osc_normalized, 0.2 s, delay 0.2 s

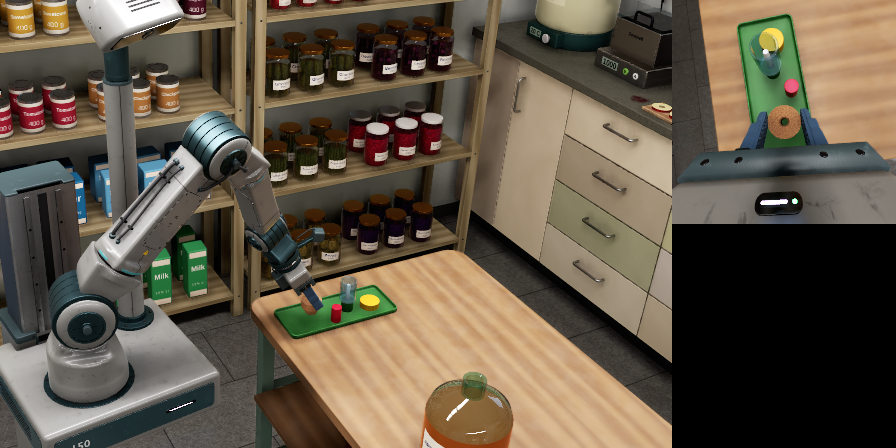R 24 534 918, 11 50 -86, 97 -22 -1, 44. Base. Camera 1416 -492 2107, -69 53 -50, 58 81 6

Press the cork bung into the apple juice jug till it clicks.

[0.267, -0.010, 0.142, 0.001, 0.002, -0.120, 0.41, 0.000, 0.000, 0.000]
